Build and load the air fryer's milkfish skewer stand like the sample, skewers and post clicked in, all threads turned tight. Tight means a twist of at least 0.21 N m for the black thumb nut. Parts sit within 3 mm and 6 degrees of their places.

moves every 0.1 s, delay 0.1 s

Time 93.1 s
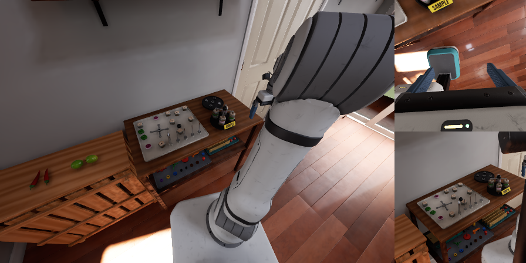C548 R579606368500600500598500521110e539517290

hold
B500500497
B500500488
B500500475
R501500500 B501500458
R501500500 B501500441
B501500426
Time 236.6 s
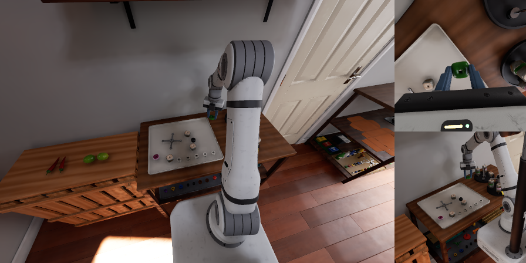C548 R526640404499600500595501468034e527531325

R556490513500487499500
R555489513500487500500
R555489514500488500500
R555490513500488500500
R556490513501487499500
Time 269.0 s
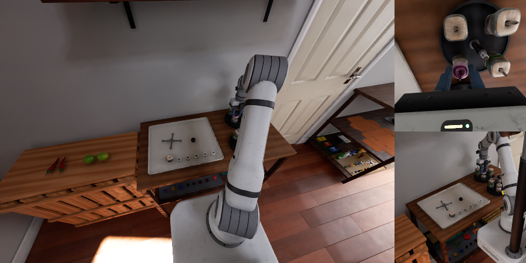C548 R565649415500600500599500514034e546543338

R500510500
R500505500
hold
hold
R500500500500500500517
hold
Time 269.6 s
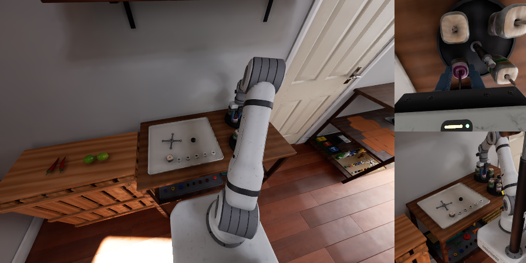C548 R565653415500600500599500514034e546544339

hold
hold
hold
hold
R500494499
R500483499
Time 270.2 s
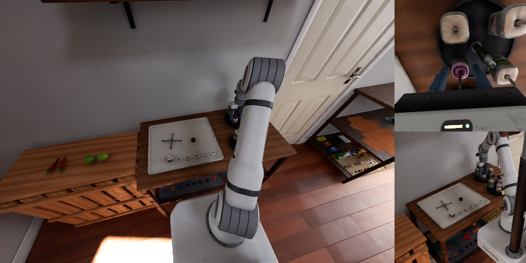C548 R565653415500600500599500514051e546544339

R499468499
R497456498
R488458492500499500500
R473473481500497500500
R460491472500495500500
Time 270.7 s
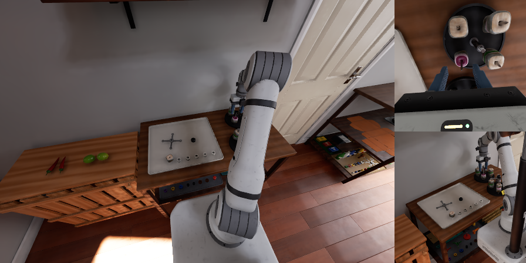C548 R563638414500600500599500515051e544537332

R454502469500494500500
R453506468499494500500
R453507468499495500500
R453507468500495500500
R454507468500494500500
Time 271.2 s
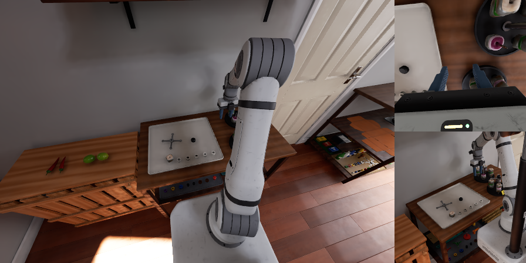C548 R541637399500600500597500524051e534528321

R454508468500494501500
R454508468500495501500
R454507468500495500500
R454507467499495500500
R453507468499495501500
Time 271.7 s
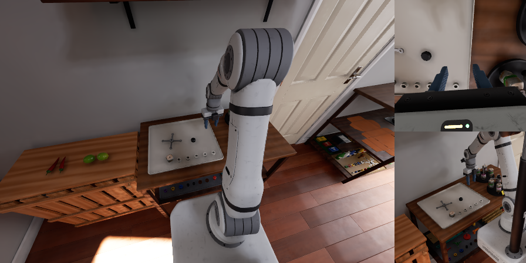C548 R518641383500600501595499532051e525523311

R454508468500495501500
R454507468500494500500
R454507468500494500500
R453507468499494501500
R453507468499495501500
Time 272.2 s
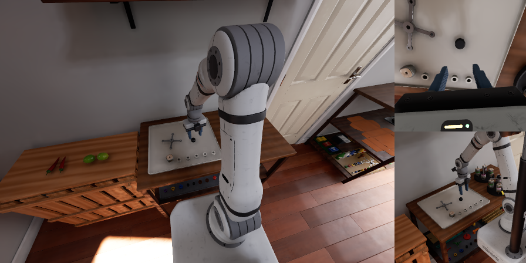C548 R495645367501600500591499541051e517521304

R454508468500495501500
R454508469500495500500
R455507469500495500500
R456507471499495501500
R465510477499496501500
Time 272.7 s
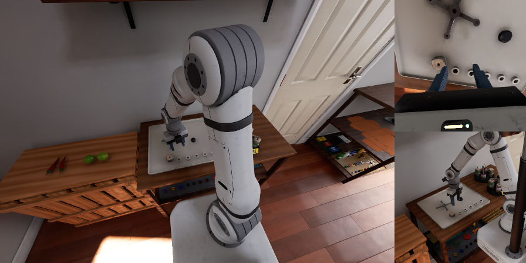C548 R469649350501600500587499550051e506521299

R478514486500497501500
R490513494
R497507498
hold
hold
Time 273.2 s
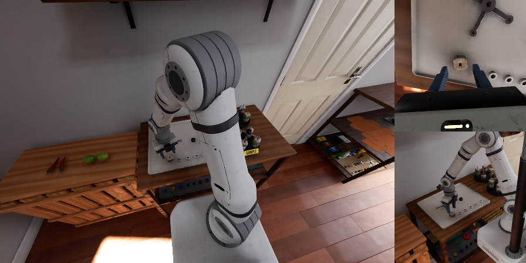C548 R461654345500600500585500553051e501523300

R500508501499500500494
R500515501
R500518501
R500515500
R501513499
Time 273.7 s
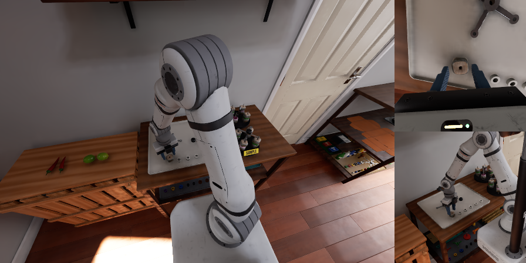C548 R461658345500600499585500553045e499525304

R501511500
R500507500
R500502500
hold
hold
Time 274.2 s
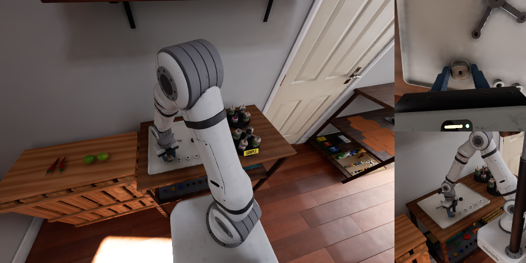C548 R461663345500600499585500553045e496527306

R500500500500500500497
R500500500500500500496
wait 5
R500499500500500500497
hold
R500500500500500500497
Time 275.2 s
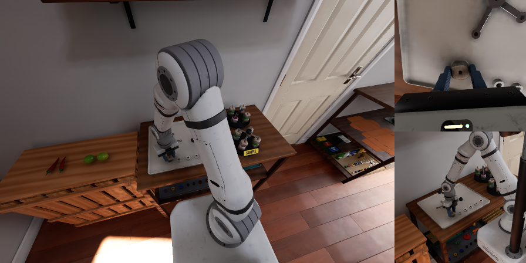C548 R461663345500600499585500553038e496527306

hold
hold
R501494500
R502483501
R510474507501501500500
R524473516500503500500
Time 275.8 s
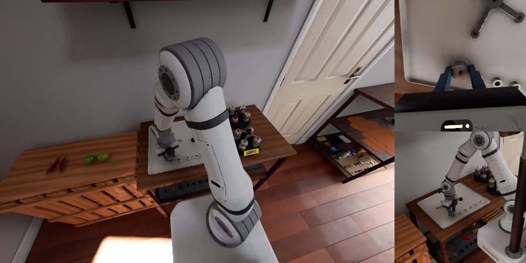C548 R462660345500600499585500553036e498525304

R537478526500505500500
R545483531500506500500
R547486532500505500500
R548487532500505499500
R547487533500505499500
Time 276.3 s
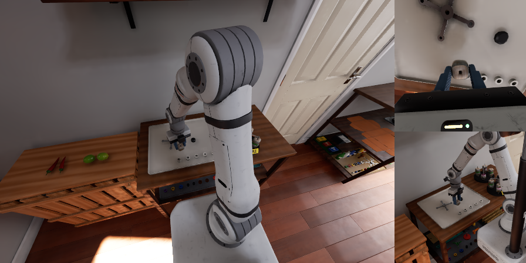C548 R479650357499600499588501547036e510521303

R548487533500506499500
R548487533501506500500
R548488533501506500500
R547488533500505499500
R547488534500505499500
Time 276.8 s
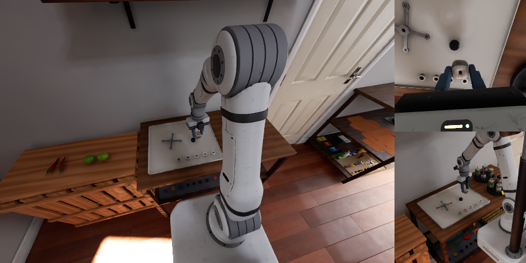C548 R503643373499600500593501538036e520521306

R548488533500505499500
R548487533500506500500
R547487533500506499500
R547488533501505499500
R547488533501505499500
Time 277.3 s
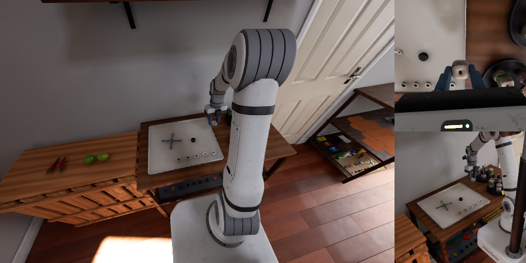C548 R527637389499600499596501529036e528524314

R548487532500506500500
R548487533500506500500
R547487533500505500500
R545489531501505499500
R543492529501505499500
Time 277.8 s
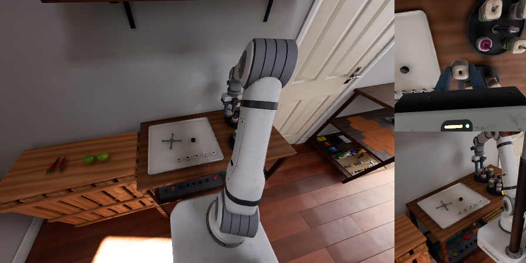C548 R551631406499600499598501520036e538530324

R534500523500504499500
R520510514500502500500
R507513506500501500500
R501508501
hold
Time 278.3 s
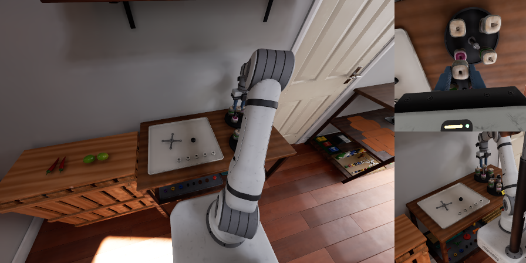C548 R565632415500600499599501515036e544537332

hold
hold
R500506500
R500513500501500500500
R500519499
R500520499
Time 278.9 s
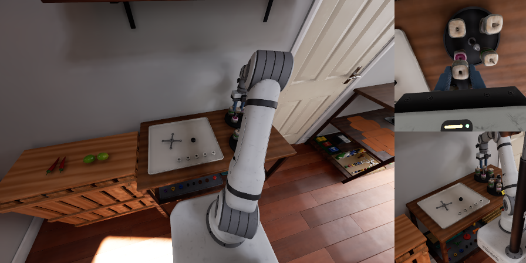C548 R565636415500600500599500514036e545538333

R500523500
R500524500
R500520500
R500513500
R500506500
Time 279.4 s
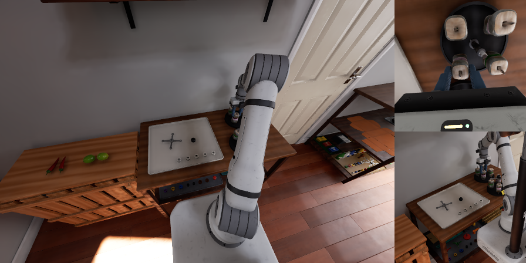C548 R565646415500600500599500514036e545541336

hold
hold
R500500500500500500506
hold
hold
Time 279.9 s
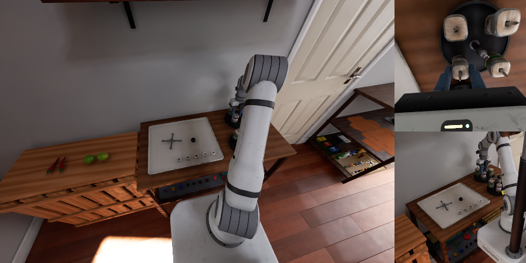C548 R565647415500600500599500514042e545541337

hold
R500493499
R500482499
R494470498500499500500
R484463494500497500500
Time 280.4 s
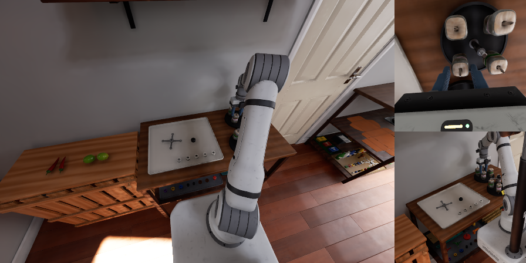C548 R565643415500600500599500514042e545540336

R470468489500494500500
R456484483500492500500
R447500481500491500500
R444508480499490500500
R445510480499490500500
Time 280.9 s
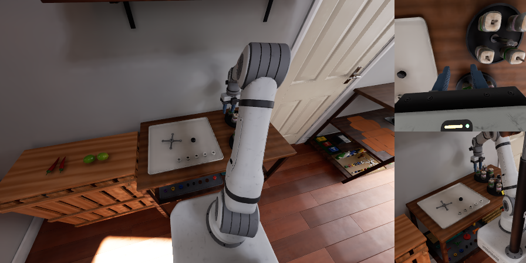C548 R546634408500600501597500526042e537532327

R446511480500490500500
R446511480500490500500
R446511480500490501500
R446511480500490501500
R445512480500490501500
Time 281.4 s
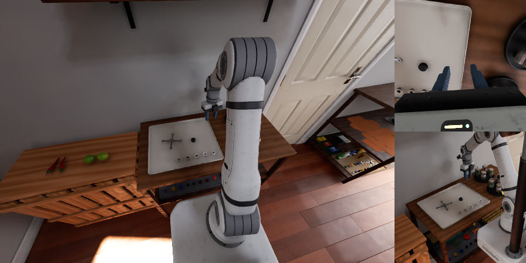C548 R518640399500600500591500543042e526529322

R445511480500490500500
R445511480500490500500
R446511481500490500500
R446511480499490501500
R446511480499490501500
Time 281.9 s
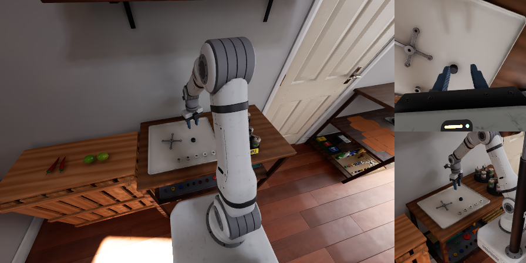C548 R491646389501600501582499558042e514528319

R446511480500491501500
R446512481500491500500
R448511481500491500500
R459513485500492501500
R475516490500495501500
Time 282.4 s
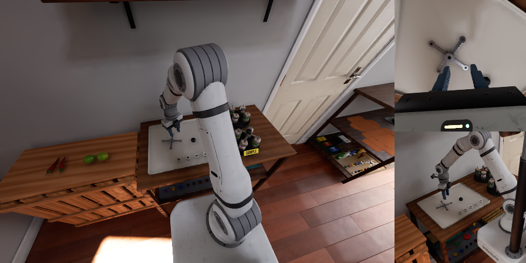C548 R463652379501600500571499571042e499532319

R489514496
R497508499
hold
hold
hold
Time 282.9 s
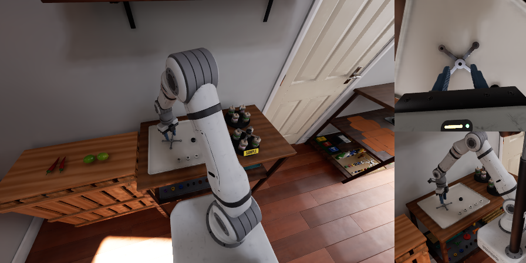C548 R460656377500600500569500572042e497534320

R500500501
hold
R500500500
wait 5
R499500500
hold
hold
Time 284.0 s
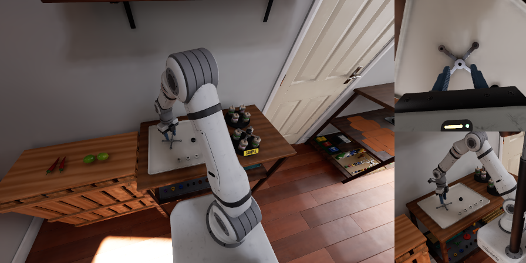C548 R460656378500600500569500572042e497534320

R500499499
hold
hold
R500500500
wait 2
R500500500499499500500
hold
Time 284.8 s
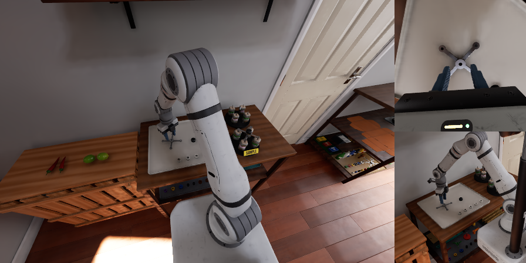C548 R459656377500600500569500572042e497534320

R500500501500500500500
hold
hold
R501500499
hold
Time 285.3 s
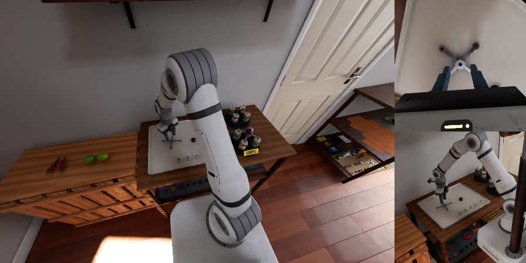C548 R459656378500600500569500572042e497534320

hold
hold
R500510500500500500492
R500519500
R500523500
R500518500
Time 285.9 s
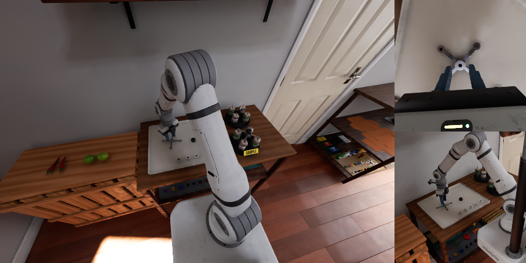C548 R460661377500600500569500572034e495536323

R500510499
hold
R500500500
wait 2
R500500500500500500466
hold
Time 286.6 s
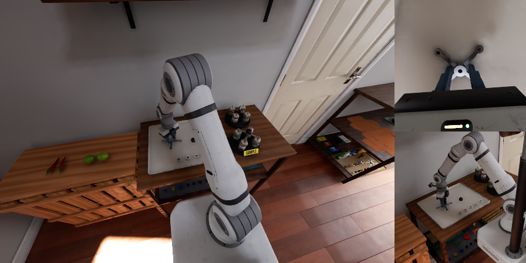C548 R460665377500600500569500572034e494537324

hold
hold
hold
hold
R501493500
R502482500
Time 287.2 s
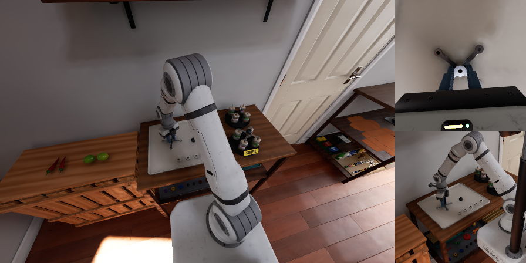C548 R460665377500600500569500572025e494537324

R511473504500502500500
R526472511500505500500
R541477518500507500500
R549482521500508500500
R552485522500508500500
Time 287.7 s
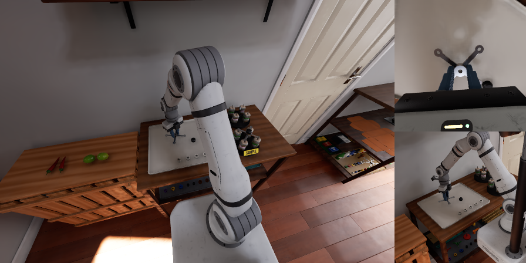C548 R469654381500600500573500568025e502532321

R552486523500509499500
R553487523500509499500
R552487523500509499500
R552486523500508500500
R552486523501508500500
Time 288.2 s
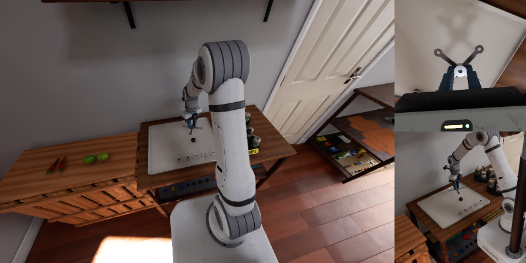C548 R495647392500600499582500557025e514530322

R552487523500509500500
R552486523500509499500
R552486523500509499500
R552487522500509499500
R552487522500509500500
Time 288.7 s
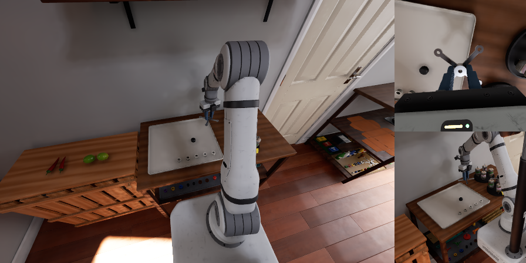C548 R521640404500600500590500544025e526531326

R552486523501508500500
R552486523501508500500
R552486523500509499500
R552487523500509499500
R552487523500509500500
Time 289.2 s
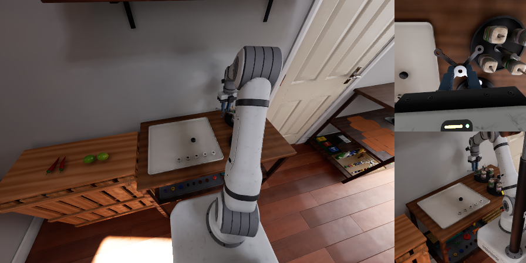C548 R547634415500600500595500530025e537536332

R550489521500508500500
R547491520500508500500
R536500516500506499500
R522510510
R508513504
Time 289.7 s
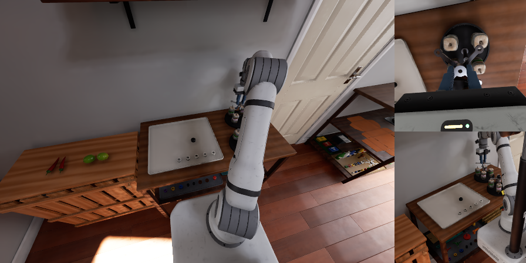C548 R571630425500600499599501516025e548544339

R502508501501500500500
hold
hold
hold
hold
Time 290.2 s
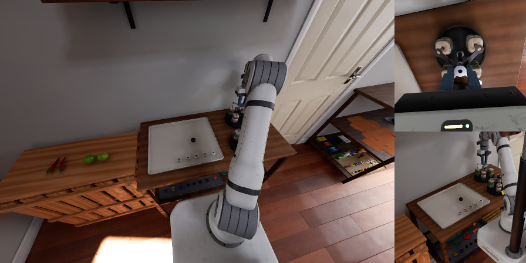C548 R573633426500600500599500516025e549546341

R499501499
R499503499500501500500
R500505500
R500505500
R500505500
R500505499
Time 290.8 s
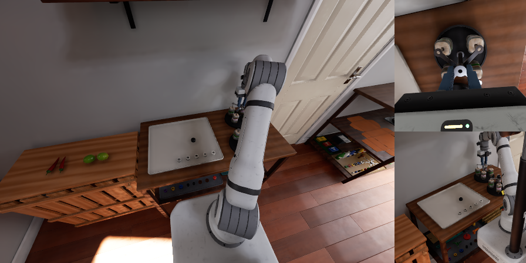C548 R573635426500600500599500515025e549547341

R500506499
R500506500
R500505500
R500504500
R500504500
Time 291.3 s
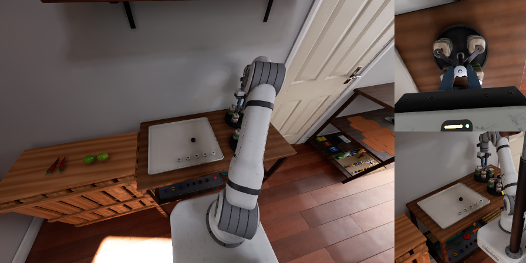C548 R573638426500600500599500515025e549548342

R500505500
R500505500
R500505500
R500499500
hold
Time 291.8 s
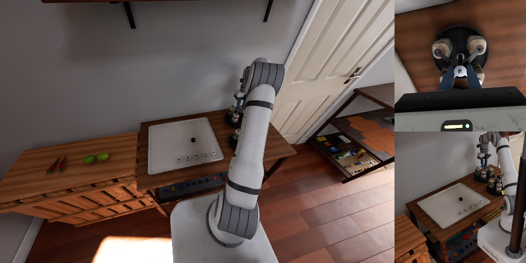C548 R573640427500600500599500515025e549548343

hold
hold
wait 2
R500500500500500500518
hold
hold
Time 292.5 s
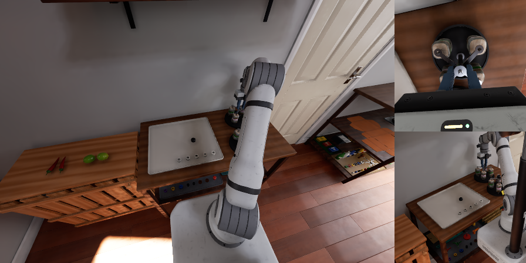C548 R573640426500600500599500515027e549548342

hold
hold
hold
R500495499
R500485499
